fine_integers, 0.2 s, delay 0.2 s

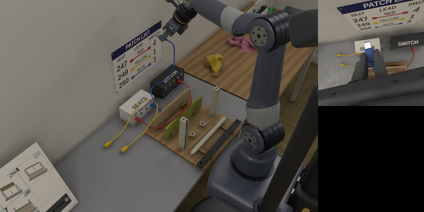R 569 -132 446, 55 6 -83, 12 -99 0, 14. Base. Camera -64 772 1135, 42 -58 -70, -81 -59 0
56898,-13155,44592,-29690,-1851,-9069,1378,0,0,0

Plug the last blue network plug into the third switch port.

56898,-13033,44533,-29694,-1890,-9039,0,6,-2,-1
